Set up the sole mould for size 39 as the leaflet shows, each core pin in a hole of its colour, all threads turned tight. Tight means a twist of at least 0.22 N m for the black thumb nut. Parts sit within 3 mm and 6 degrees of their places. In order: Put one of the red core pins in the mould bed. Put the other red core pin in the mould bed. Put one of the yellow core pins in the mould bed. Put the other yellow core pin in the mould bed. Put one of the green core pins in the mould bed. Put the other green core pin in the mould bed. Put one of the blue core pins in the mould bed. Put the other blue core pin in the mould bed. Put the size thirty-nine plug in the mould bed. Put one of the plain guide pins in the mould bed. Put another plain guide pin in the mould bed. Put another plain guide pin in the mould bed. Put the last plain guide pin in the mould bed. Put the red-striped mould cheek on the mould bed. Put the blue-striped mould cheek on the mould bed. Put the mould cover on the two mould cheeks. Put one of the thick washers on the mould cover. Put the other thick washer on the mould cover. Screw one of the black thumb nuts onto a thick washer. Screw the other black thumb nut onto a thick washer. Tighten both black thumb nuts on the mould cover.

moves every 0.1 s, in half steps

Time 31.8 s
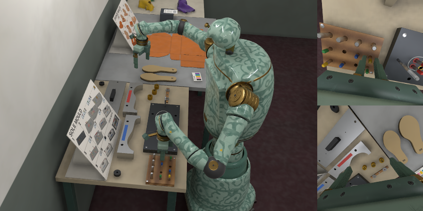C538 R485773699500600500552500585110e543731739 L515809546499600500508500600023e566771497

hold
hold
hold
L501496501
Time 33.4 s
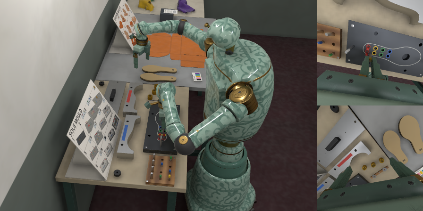C538 R485773699500600500552500585110e543731739 L515794585499600499508501600008e537760519

L481544526
L490538510
L499524501
hold
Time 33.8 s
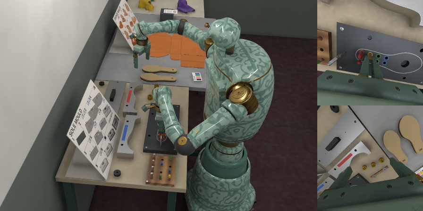C538 R485773699500600500552500585110e543731739 L512802589499600500508500600008e538766523

hold
hold
L500504500
L500508500
L500508500
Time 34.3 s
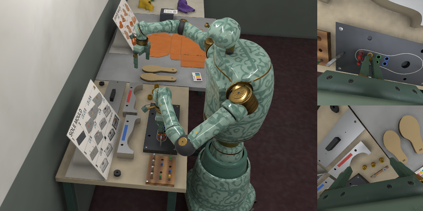C538 R485773699500600500552500585110e543731739 L512803589499600500508500600008e539767523

L500508500
L501508499
L501508499
hold
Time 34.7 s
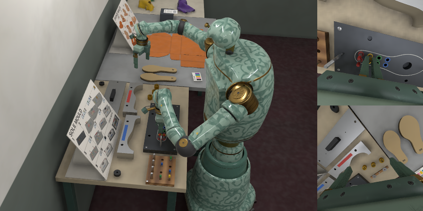C538 R485773699500600500552500585110e543731739 L512805589499600500508500600008e540768523

hold
hold
L501500501500500500512
hold
hold
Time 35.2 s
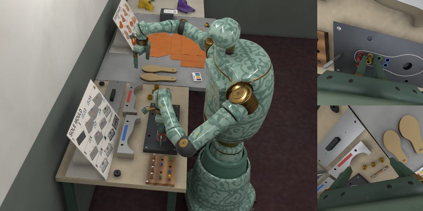C538 R485773699500600500552500585110e543731739 L512806589499600500508500600020e540769523

hold
L500486497
L501466496
L504448479e486460478
